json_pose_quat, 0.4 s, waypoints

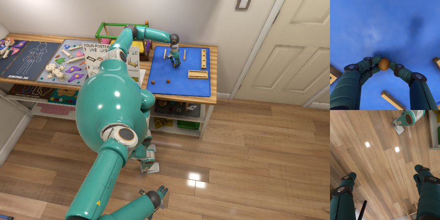R 112 -456 64, 1 1 -100, 64 77 1, 126, tips 0 -75 146, 12 74 147, -12 74 147. L 411 491 27, 1 -1 -100, -47 88 -1, 17, tips 0 17 145, 12 -16 146, -12 -17 146. Base. Camera 195 -501 1024, 5 51 -86, 98 -19 -5
{"right": {"position": [0.112, -0.456, 0.064], "rotation": [0.002, 0.342, 0.940, 0.005], "gripper": 0.126, "thumb": [0.000, -0.075, 0.146], "index": [0.012, 0.074, 0.147], "middle": [-0.012, 0.074, 0.147]}, "left": {"position": [0.411, 0.491, 0.027], "rotation": [0.003, -0.242, 0.970, -0.005], "gripper": 0.017, "thumb": [0.000, 0.017, 0.145], "index": [0.012, -0.016, 0.146], "middle": [-0.012, -0.017, 0.146]}, "base": [0.000, 0.000, 0.000]}

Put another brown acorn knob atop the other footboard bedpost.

{"right": {"rotation": [0.002, 0.335, 0.942, 0.003]}, "left": {"position": [0.415, 0.491, 0.082], "rotation": [0.001, -0.236, 0.972, -0.002], "gripper": 0.002, "thumb": [0.000, -0.003, 0.136], "index": [0.012, -0.002, 0.140], "middle": [-0.012, -0.001, 0.140]}}
